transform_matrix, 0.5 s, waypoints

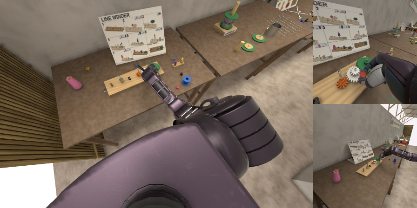R 565 -224 93, 52 22 -83, 39 -92 0, 5, tips 13 27 104, 13 52 105, 6 38 53, -9 35 47, -18 35 43. Base. Head -30 66. Camera 103 -32 669, 35 -20 -91, -50 -87 0
matrix: 0.760 0.395 0.516 0.565 0.325 -0.919 0.223 -0.224 0.562 -0.002 -0.827 0.093; gripper: 0.005; thumb: 0.013 0.027 0.104; index: 0.013 0.052 0.105; middle: 0.006 0.038 0.053; ring: -0.009 0.035 0.047; little: -0.018 0.035 0.043
base: 0.000 0.000 0.000
head: -0.524 1.149

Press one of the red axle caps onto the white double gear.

matrix: 0.783 0.316 0.536 0.617 0.261 -0.949 0.179 -0.238 0.565 0.000 -0.825 0.077; gripper: 0.000; thumb: 0.015 0.041 0.099; index: 0.015 0.038 0.100; ring: -0.009 0.036 0.047
